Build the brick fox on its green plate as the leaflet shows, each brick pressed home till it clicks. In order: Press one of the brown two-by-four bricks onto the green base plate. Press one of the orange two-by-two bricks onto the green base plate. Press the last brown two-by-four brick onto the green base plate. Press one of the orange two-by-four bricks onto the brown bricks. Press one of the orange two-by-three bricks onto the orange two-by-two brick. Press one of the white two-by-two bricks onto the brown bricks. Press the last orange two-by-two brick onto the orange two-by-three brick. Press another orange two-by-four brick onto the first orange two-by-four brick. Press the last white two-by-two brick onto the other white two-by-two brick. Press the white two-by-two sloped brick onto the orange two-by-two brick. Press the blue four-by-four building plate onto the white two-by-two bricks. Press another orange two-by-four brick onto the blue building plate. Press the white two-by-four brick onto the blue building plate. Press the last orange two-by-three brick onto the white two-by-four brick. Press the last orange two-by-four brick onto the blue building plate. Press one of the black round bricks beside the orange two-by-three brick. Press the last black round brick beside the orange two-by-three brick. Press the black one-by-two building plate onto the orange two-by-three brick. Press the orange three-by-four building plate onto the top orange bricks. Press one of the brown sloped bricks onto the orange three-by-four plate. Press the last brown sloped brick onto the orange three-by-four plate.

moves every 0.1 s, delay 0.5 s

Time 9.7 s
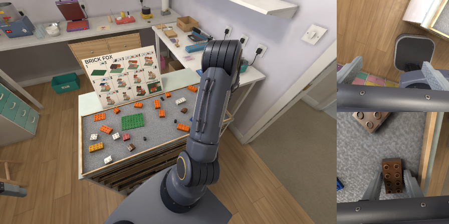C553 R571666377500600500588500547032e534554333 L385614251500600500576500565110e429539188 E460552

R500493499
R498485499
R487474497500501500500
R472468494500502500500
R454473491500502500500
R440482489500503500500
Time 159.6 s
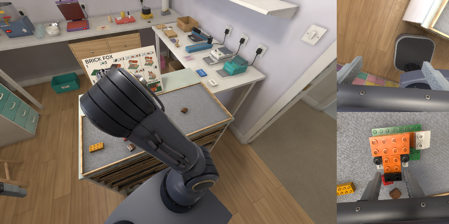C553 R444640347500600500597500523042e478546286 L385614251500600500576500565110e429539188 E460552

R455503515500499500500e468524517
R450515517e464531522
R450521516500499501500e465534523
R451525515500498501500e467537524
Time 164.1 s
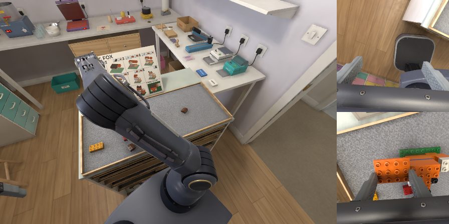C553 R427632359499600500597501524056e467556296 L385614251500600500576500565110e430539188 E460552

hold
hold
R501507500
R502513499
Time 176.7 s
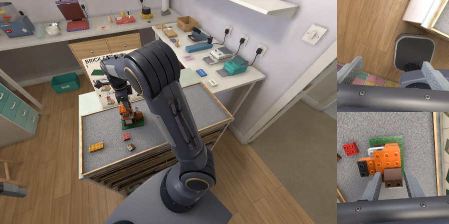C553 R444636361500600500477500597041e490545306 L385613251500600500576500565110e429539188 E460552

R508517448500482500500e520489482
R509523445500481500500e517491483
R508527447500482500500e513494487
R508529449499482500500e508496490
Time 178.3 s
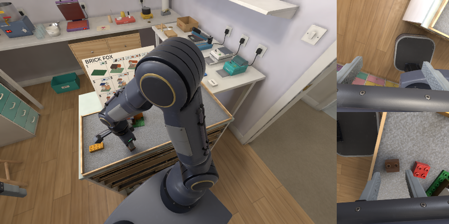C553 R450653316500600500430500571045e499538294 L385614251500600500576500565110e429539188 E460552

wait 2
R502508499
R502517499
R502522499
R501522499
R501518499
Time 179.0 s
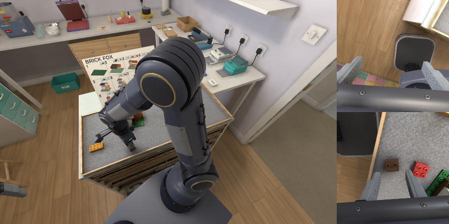C553 R450653317500600500430500571045e499538294 L385614251500600500576500565110e429539188 E460552

R501514500501500501460
R501507500501500501460
R502504500500500500460
R501501500500500500460
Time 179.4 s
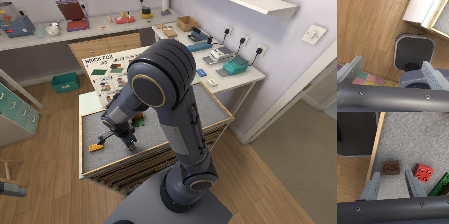C553 R451659317500600500430500571045e495539295 L385614251500600500576500565110e429539188 E460552

R501500500500500500469
hold
hold
hold
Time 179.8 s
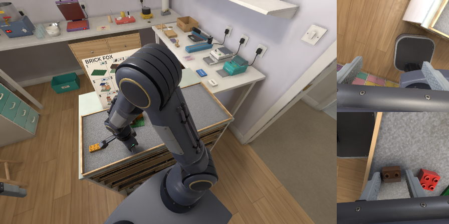C553 R451665317500600500430499571043e490542296 L385614251500600500576500565110e429539188 E460552

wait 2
R501493500
R501484500
R501472502500501500500e521491491
R499461505500502500500e527490491
R496452514500506500500e529490495
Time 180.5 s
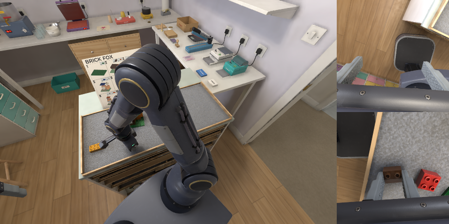C553 R451666317500600500430500571030e490542297 L385614251500600500576500565110e429539188 E460552

R493449525500509500500e523494500
R489454535500513500500e509498503
R487460543500515500500e495502506
R485468549500518500500
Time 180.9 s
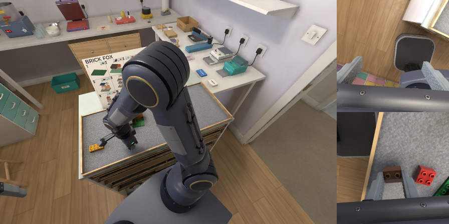C553 R451659317500600500430500572030e495539295 L385614251500600500576500565110e429539188 E460552

R483475552500519500500
R483481553500519500500
R485487550501518500500
R489496537501514500500
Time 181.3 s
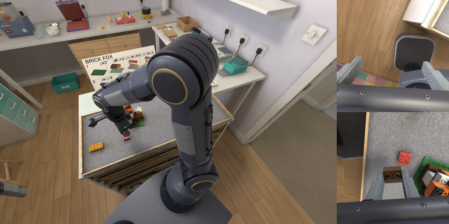C553 R447639327499600500440500580030e504537294 L385614251500600500576500565110e429539188 E460552

R493504523501508500500
R497505510500503501500
R500502503500501501500
hold
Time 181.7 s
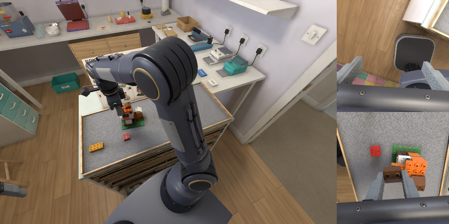C553 R440628348500600500463500593030e495541300 L385614251500600500576500565110e429539188 E460552

hold
R501509499
R502518499
R502520499
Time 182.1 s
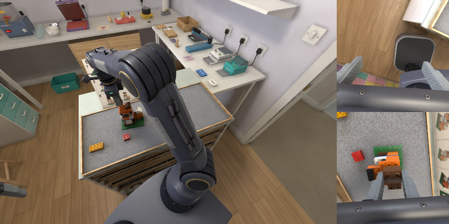C553 R436628360500600500476500597030e488545305 L385614251500600500576500565110e430539188 E460552

R502514499
R502508500
R503503500
R502501501
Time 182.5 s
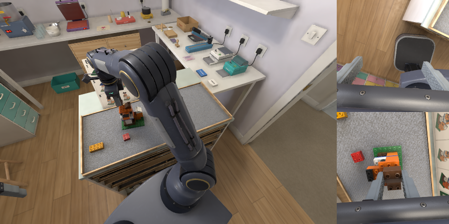C553 R436629360500600500477500597030e488545305 L385614251500600500576500565110e429539188 E460552

R501501500e495502498
R501501499e495502497
R501502498e498501498
R502504498
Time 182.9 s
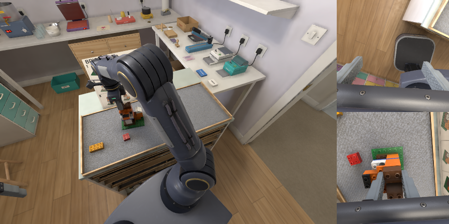C553 R437636359500600500476500597030e486546306 L385614251500600500576500565110e429539188 E460552

R502506499
R502509499
R501511499
hold
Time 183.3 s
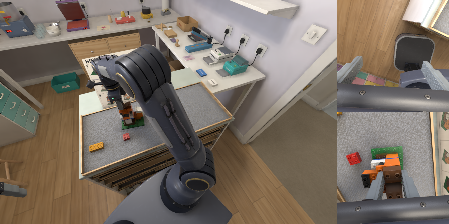C553 R437636360500600500476500597030e485547306 L385614251500600500576500565110e429539188 E460552

hold
hold
R501504499
R501500499500500499511
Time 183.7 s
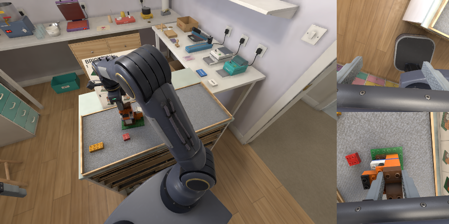C553 R437637360499600500476499597030e485547306 L385614251500600500576500565110e429539188 E460552

R501499499
hold
R502499499
R502497500
R502487500
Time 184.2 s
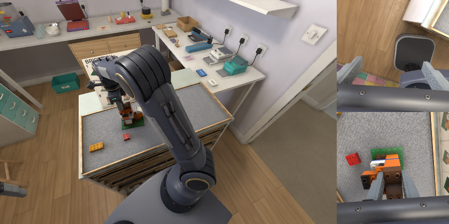C553 R437637360499600500476500597030e485547306 L385614251500600500576500565110e429539188 E460552

R502476500
R507467500
R516466500500500500529
R534474502
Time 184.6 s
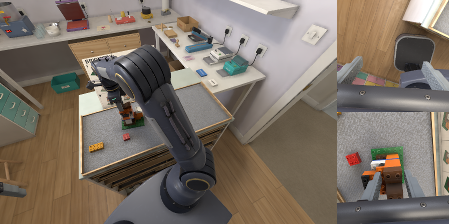C553 R437637359500600500476500597041e485547306 L385613251500600500576500565110e429539188 E460552

R551485503
R560496503e541486495
R561503503e541489495
R559507503e540493497
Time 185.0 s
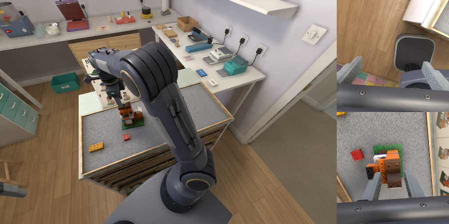C553 R439626360500600501476500597041e489545305 L385614251500600500576500565110e430539188 E460552

R554508502e537496498
R542506502
R529504501500500500500
R515502500
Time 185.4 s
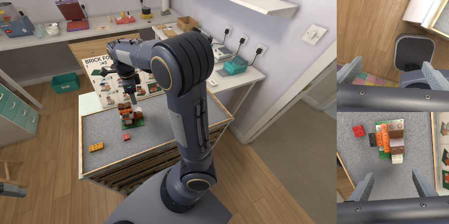C553 R459621361500600500476500597070e504539303 L385614251500600500576500565110e429539188 E460552

hold
hold
hold
R501499499
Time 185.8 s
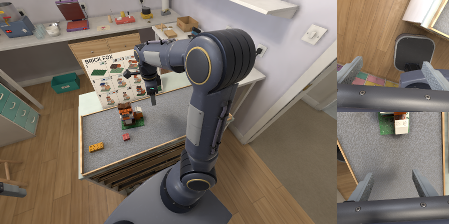C553 R479624362500600500476500597070e519536302 L385613251500600500576500565110e429539188 E460552

hold
hold
hold
hold
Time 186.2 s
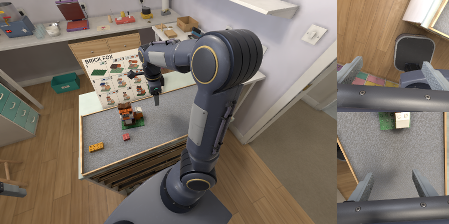C553 R482625362500600500476500597070e522536302 L385614251500600500576500565110e429539188 E460552

hold
R501500499
hold
hold
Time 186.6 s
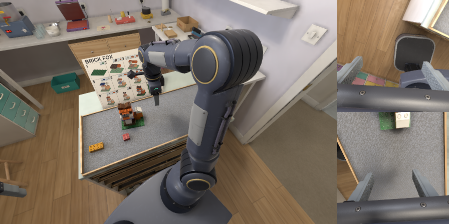C553 R482624362500600500476500597070e522536302 L385614251500600500576500565110e429539188 E460552

hold
hold
hold
hold
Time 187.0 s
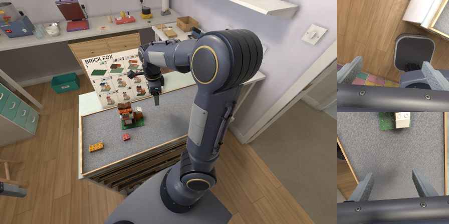C553 R482624362500600500476500597070e522536302 L385614251500600500576500565110e429539188 E460552

done
